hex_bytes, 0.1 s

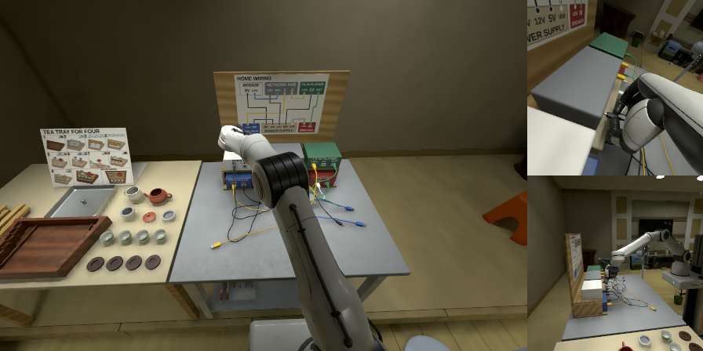R 15 663 767, 1 96 28, 100 -1 -3, 0, tips 24 53 154, 26 81 156, 9 64 91, -14 60 81, -31 59 74. Base. Head -2 42. Camera 794, 0 67 74, 100 0 0

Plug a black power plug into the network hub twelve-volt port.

8127F9804800800800FFF8058107F88077EC7F9800800800800800800800800800800800800800800
